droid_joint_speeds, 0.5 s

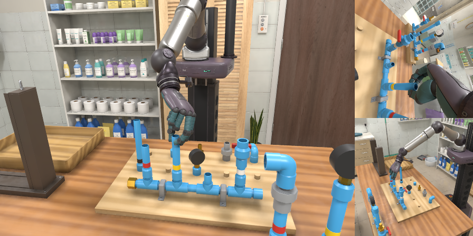R joints -16 64 -16 60 -113 -33 70, 771 163 945, 35 -16 -92, 43 90 0, 14, tips 14 32 124, 24 61 125, 6 59 125, -10 43 56, -22 41 51. Torso joints 756. Base. Camera 1358 402 1243, -87 -35 -35, -36 93 -3

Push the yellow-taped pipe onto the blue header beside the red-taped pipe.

[0.00, -0.01, 0.00, 0.01, 0.00, 0.00, 0.00, 0.83, -0.004, -0.043, 0.013, 0.004, 0.026, 0.006, 0.001, 0.023, 0.009, 0.000, 0.000, 0.000, 0.000, 0.000, 0.000, 0.001, 0.000, 0.000, 0.000]
